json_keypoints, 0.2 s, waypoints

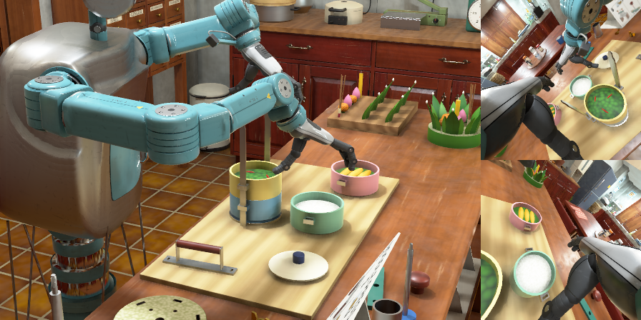R 589 -45 151, -2 2 -100, 90 43 -1, 96, tips 15 -36 106, 21 130 107, 4 131 108. L 452 97 259, -7 1 -100, -95 31 7, 96, tips 15 36 106, 22 -130 107, 4 -130 108. Base. Camera 726 -1499 749, -19 91 -36, 98 20 0
{"right": {"points": [591.9, -47.6, 270.5, 536.8, -70.3, 151.3, 641.4, -20.3, 149.8], "thumb": [15.1, -36.4, 106.4], "index": [20.7, 129.5, 107.1], "middle": [3.6, 130.5, 108.4]}, "left": {"points": [460.9, 95.6, 378.6, 397.5, 115.0, 263.0, 507.4, 78.7, 254.9], "thumb": [15.4, 36.5, 106.1], "index": [21.6, -130.0, 107.2], "middle": [3.9, -130.2, 108.2]}, "base": [0.0, 0.0, 0.000]}

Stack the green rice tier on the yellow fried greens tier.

{"right": {"points": [597.9, -19.1, 242.3, 539.2, -48.4, 126.3, 642.3, 4.2, 118.8], "thumb": [14.8, -36.4, 106.4], "index": [21.2, 129.3, 107.4], "middle": [3.6, 130.1, 108.6]}, "left": {"points": [495.0, 133.1, 357.6, 432.0, 153.6, 242.0, 541.2, 115.3, 233.9], "thumb": [14.7, 36.0, 105.8], "index": [21.5, -129.1, 107.1], "middle": [3.9, -130.2, 108.1]}, "base": [-0.2, -0.1, 0.000]}
